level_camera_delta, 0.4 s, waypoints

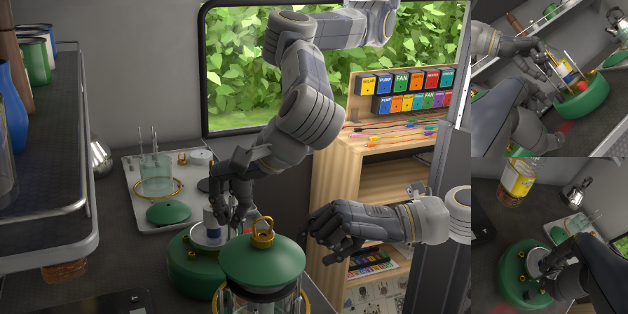R -11 362 587, -6 100 5, -74 -8 67, 4, tips 15 36 124, 24 55 125, 7 55 125, -10 42 56, -22 42 51. L 132 415 576, -64 77 6, 76 64 -7, 29, tips 15 -16 124, 15 -77 125, 6 -44 74, -10 -40 66, -21 -39 59. Base. Camera 503, 0 40 92, 100 0 0

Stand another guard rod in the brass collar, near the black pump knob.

R496500497499503499496t502513495i498493497m500495498r500500501l500500500 L500500500500500500499t500500500i500500500m500500500r500500500l500500500 B500500500
